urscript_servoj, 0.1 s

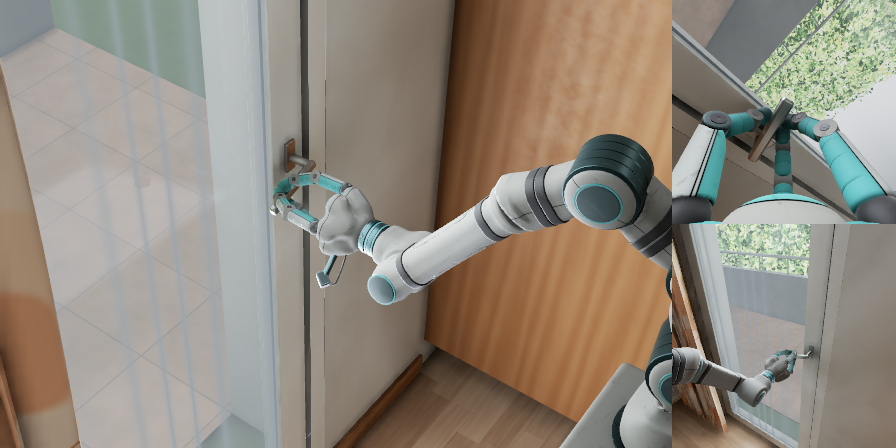R joints -11 5 42 95 15 -53 -26, 759 24 1041, 100 0 0, 0 29 96, 9, tips 0 -29 178, 6 2 177, -7 2 177. Camera -197 1170 2302, 44 -60 -67, -80 -60 1
servoj([-0.1986, 0.0842, 0.7400, 1.6509, 0.2554, -0.9213, -0.4468])
rq_move(243)
set_thumb([0.000, -0.029, 0.178])
set_index([0.006, 0.002, 0.177])
set_middle([-0.007, 0.002, 0.177])

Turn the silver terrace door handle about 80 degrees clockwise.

servoj([-0.1993, 0.0606, 0.7348, 1.6596, 0.2539, -0.8995, -0.3337])
rq_move(224)
set_thumb([0.000, 0.001, 0.161])
set_index([-0.027, -0.016, 0.146])
set_middle([0.026, -0.016, 0.146])
